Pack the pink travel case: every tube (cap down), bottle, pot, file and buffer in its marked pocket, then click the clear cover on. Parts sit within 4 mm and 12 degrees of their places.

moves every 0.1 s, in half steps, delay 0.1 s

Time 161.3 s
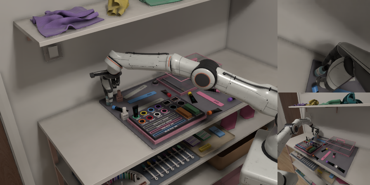C532 R451715597500600500466501594029t521532677i522601678m508562606r486557593l470555584e560647522

R503496499
hold
Rt500503500i500497500
Rt500505500i500494500
Rt500505500
Rt500505500i499494500
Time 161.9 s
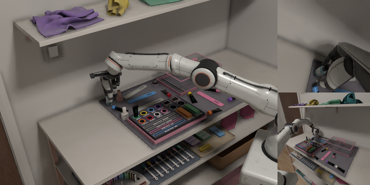C532 R451715597500600500466500594025t521534677i522599678m508562605r486557593l470555584e560646522

Rt500504500i499494500
Rt500504500i500494500
Rt500504500i501493500
Rt500504500i501493500
Rt500504500i501493500
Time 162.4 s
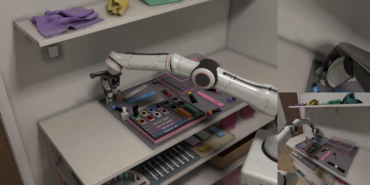C532 R451715597500600500466500594014t522541677i522590679m508562605r486557593l470555584e560646522

Rt500505499i500494498m500500499
Rt501511497i501489496m500499495r500501496l501501497
Rt501516495i502485494r500500496l501501496
Ri502486495m500500495r500500496
Rt501517496i502485496m500500495r500500496l501501496
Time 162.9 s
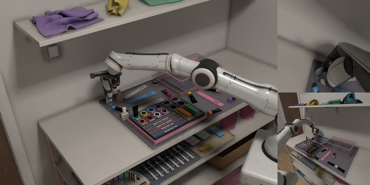C532 R451715597500600500466500594011t522542677i522587678m509562602r486557590l470556582e560646522

Ri502485496r500500496
Rm500500496r499501496l500501497
Rm500500496r499501496l500501497
R503496499
R503480499m500500496r500501496l500501497
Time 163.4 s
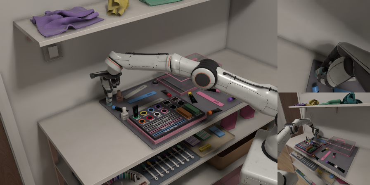C532 R451715597500600500466500594011t521542677i522587678m509562595r486558584l470558576e560646522

R505464499m500500496l500501497
R520464491
R536474482501498498500m500501497r500502498
R544476477
R545476476
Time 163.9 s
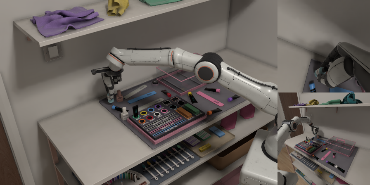C532 R454709595500600500465500594011t521542677i522587678m509563590r486559580l469559573e564636520

R557478471
R573476465499498497500
R583474459500496496500
R597476456501494494500
R611480455500494493500
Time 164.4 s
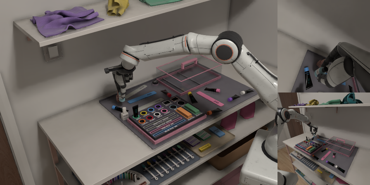C532 R471703586501600501463499593011t521542677i522587678m509563589r486560580l469559573e578613513

R623486460501492491500
R626494466503488488500
R626500473504486486500
R626502478505484484500
R626504480505484484500
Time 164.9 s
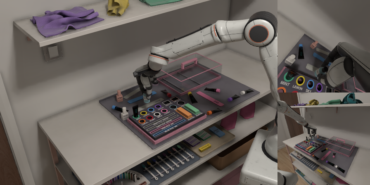C532 R503700576507600505454499589011t521542677i522587678m509563589r486560580l469559573e602593503

R620506479504484486500
R598504485503488488500
R570502489502492489500
R535500496
R512500500
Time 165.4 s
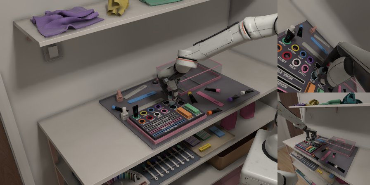C532 R532701571516598512443500582011t521542677i522587678m509563589r486560580l469559573e622586494

hold
hold
hold
hold
R494512499503500495500
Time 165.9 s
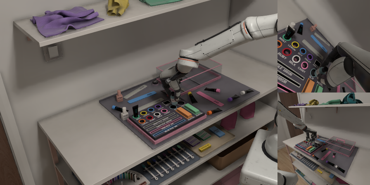C532 R533702571517598511443501582011t521542677i522587678m509563589r486560580l469559573e622586494

R490524497502500492500
R492526498501500494500
R498516499
R498508496
R496504495
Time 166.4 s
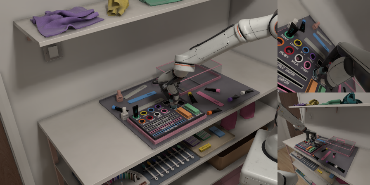C532 R532706571522597512443502582011t521542677i522587678m509563589r486560580l469559573e617587496

R496502495
R498500496499500502500
R506500501494500510500
R514502508486500520500
R517504510484500523500
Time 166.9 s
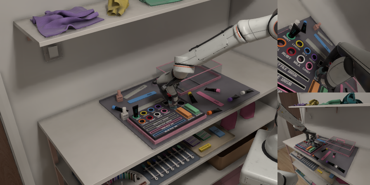C532 R531707570519598511443502582011t521543677i522588679m509563589r486560580l469559573e617587496

R517506510487500522500
R512506507491500515500
R507504504
hold
hold
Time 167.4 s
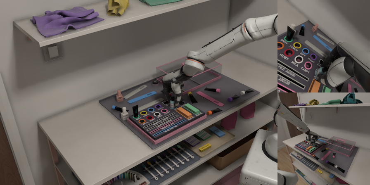C532 R533710571504600501442502581011t521543677i522587679m509563589r486560580l469559573e622586496

hold
Rt501508498i501492498
Rt501500500i500499500
Rt500499500i500501500
Rt500499500i500501500
Rt500498500i500502500
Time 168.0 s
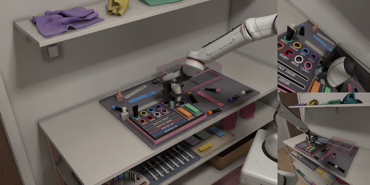C532 R533710572504600501442502582014t521541677i522589679m509563589r486560580l469559573e622586496

Rt500498500i500502500
Rt500492500i500509499m500499506r500500504l501498503
Ri499510499r500498505l501496505
Rt500496500i499507500m500499511r500496506l501498507
Rr500498508l500499504
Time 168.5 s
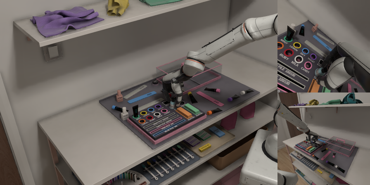C532 R533710572504600501442502582025t521534677i522597678m509562594r486559583l470557575e622586496

Rm500501506l500500503
Rm500500503r499501505l500500502
Rm500500503r500500503l501500502
Rm500500503r500500503l501500502
R503484499m500500503l500500503
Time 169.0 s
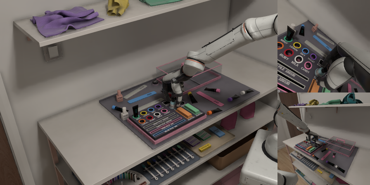C532 R533710572504600501442502582026t521533677i521600679m509562603r486557592l469556581e622586496

R503456499l500500502
R500436500l500500502
R500436500
R501454498
hold
